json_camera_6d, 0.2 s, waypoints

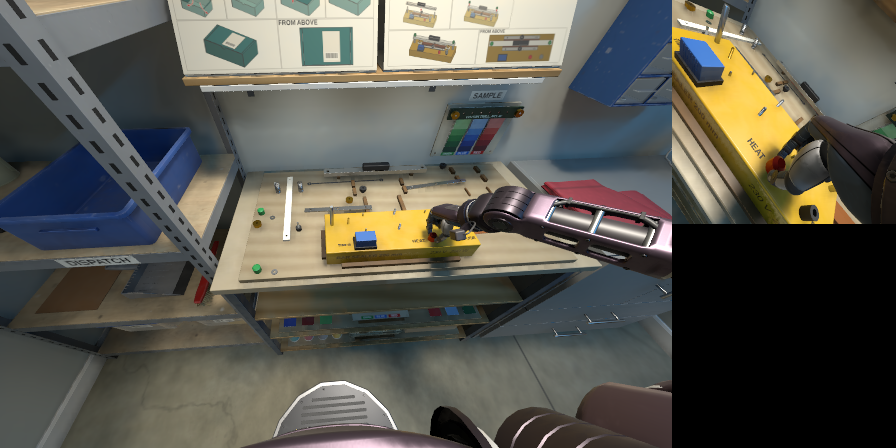R 248 26 568, 0 66 75, -33 -71 62, 9, tips 13 24 104, 13 52 105, 6 38 53, -9 35 47, -18 35 42. Base. Camera 545, 0 -66 -75
{"arm": {"position": [0.248, 0.026, 0.568], "rotation": [-0.944, 0.248, -0.219, -0.331, -0.709, 0.623], "gripper": 0.009, "thumb": [0.013, 0.024, 0.104], "index": [0.013, 0.052, 0.105], "middle": [0.006, 0.038, 0.053], "ring": [-0.009, 0.035, 0.047], "little": [-0.018, 0.035, 0.042]}, "base": [0.000, 0.000, 0.000]}

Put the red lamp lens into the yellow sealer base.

{"arm": {"position": [0.248, 0.030, 0.572], "rotation": [-0.944, 0.253, -0.212, -0.330, -0.707, 0.625], "gripper": 0.000, "thumb": [0.013, 0.035, 0.101], "index": [0.014, 0.042, 0.102], "middle": [0.006, 0.038, 0.053], "ring": [-0.008, 0.035, 0.048], "little": [-0.018, 0.035, 0.042]}, "base": [0.000, 0.000, 0.000]}
